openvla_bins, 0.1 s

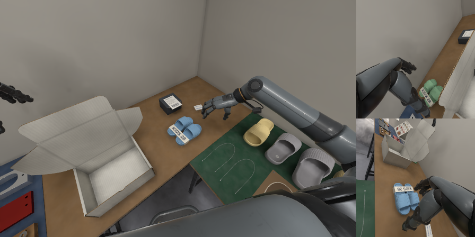R 180 -11 624, -11 59 80, -99 -14 -3, 88, tips 17 -5 124, 28 99 124, 6 99 125, -17 100 121. L -470 -17 359, 0 64 77, 21 75 -63, 96, tips 17 13 122, 29 -106 123, 6 -107 125, -18 -107 121. Base. Head -12 50. Camera 1476, 0 -64 -77

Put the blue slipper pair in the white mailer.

120 133 136 128 120 113 235 128 128 128 128 128 128 128 128 128 128 128 128 128 128 128 128 128 128 255 128 128 128 128 128 128 128 128 128 128 128 128 128 128 128 128 128
